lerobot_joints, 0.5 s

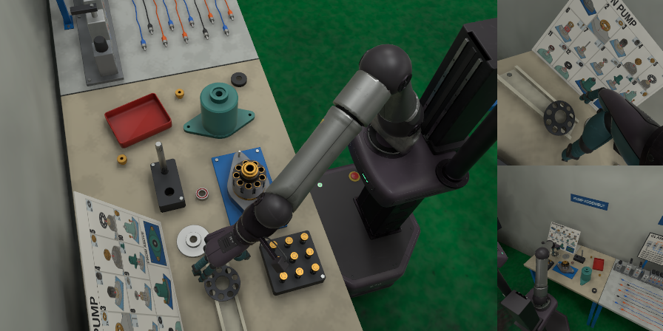R joints -21 31 9 88 -35 31 45, 603 247 933, 0 -3 -100, 99 13 -1, 96, tips 15 -12 123, 24 105 124, 6 106 126, -10 41 66, -22 39 60. Torso joints 594. Base. Camera 686 576 2022, -17 -46 -87, -96 28 4
{"j1.pos": -20.7, "j2.pos": 30.9, "j3.pos": 9.1, "j4.pos": 88.2, "j5.pos": -35.4, "j6.pos": 31.1, "j7.pos": 44.8, "grip.pos": 100, "thumb_x.pos": 15.0, "thumb_y.pos": -12.0, "thumb_z.pos": 122.8, "index_x.pos": 23.6, "index_y.pos": 105.5, "index_z.pos": 124.4, "middle_x.pos": 6.5, "middle_y.pos": 106.4, "middle_z.pos": 125.5, "ring_x.pos": -9.7, "ring_y.pos": 40.5, "ring_z.pos": 66.0, "little_x.pos": -21.6, "little_y.pos": 38.7, "little_z.pos": 60.0, "t1.pos": 594.4, "forward.pos": 0.0, "left.pos": 0.0, "turn_left.pos": 0.0}

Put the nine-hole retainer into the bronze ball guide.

{"j1.pos": -22.9, "j2.pos": 35.8, "j3.pos": 7.3, "j4.pos": 86.6, "j5.pos": -37.1, "j6.pos": 26.5, "j7.pos": 47.8, "grip.pos": 100, "thumb_x.pos": 15.0, "thumb_y.pos": -12.1, "thumb_z.pos": 122.8, "index_x.pos": 23.6, "index_y.pos": 105.4, "index_z.pos": 124.5, "middle_x.pos": 5.8, "middle_y.pos": 106.1, "middle_z.pos": 124.8, "ring_x.pos": -9.7, "ring_y.pos": 40.6, "ring_z.pos": 66.2, "little_x.pos": -21.5, "little_y.pos": 38.7, "little_z.pos": 60.0, "t1.pos": 594.5, "forward.pos": 0.0, "left.pos": 0.1, "turn_left.pos": 0.0}
